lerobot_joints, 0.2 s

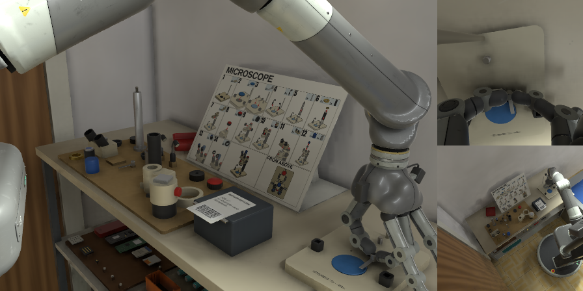R joints -12 59 -21 74 4 60 51, 721 -18 28, -2 -4 -100, 18 -98 4, 5, tips 0 -16 157, 30 125 156, 0 12 160, -30 117 163. Torso joints 730. Base. Camera 225 -547 473, 33 88 -34, 94 -35 1
{"j1.pos": -11.9, "j2.pos": 58.8, "j3.pos": -20.6, "j4.pos": 74.5, "j5.pos": 3.6, "j6.pos": 60.0, "j7.pos": 51.4, "grip.pos": 3, "thumb_x.pos": 0.0, "thumb_y.pos": -16.0, "thumb_z.pos": 157.4, "index_x.pos": 30.3, "index_y.pos": 124.8, "index_z.pos": 156.3, "middle_x.pos": 0.0, "middle_y.pos": 12.0, "middle_z.pos": 159.9, "ring_x.pos": -30.3, "ring_y.pos": 117.3, "ring_z.pos": 163.4, "t1.pos": 730.1, "forward.pos": 0.0, "left.pos": 0.0, "turn_left.pos": 0.0}

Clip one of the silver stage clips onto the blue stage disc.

{"j1.pos": -11.8, "j2.pos": 59.1, "j3.pos": -20.6, "j4.pos": 74.4, "j5.pos": 3.8, "j6.pos": 59.7, "j7.pos": 51.5, "grip.pos": 0, "thumb_x.pos": 0.0, "thumb_y.pos": -5.1, "thumb_z.pos": 150.6, "index_x.pos": 30.3, "index_y.pos": 124.9, "index_z.pos": 156.3, "middle_x.pos": 0.0, "middle_y.pos": -7.2, "middle_z.pos": 147.6, "ring_x.pos": -30.3, "ring_y.pos": 122.2, "ring_z.pos": 158.7, "t1.pos": 730.0, "forward.pos": 0.0, "left.pos": 0.0, "turn_left.pos": 0.0}
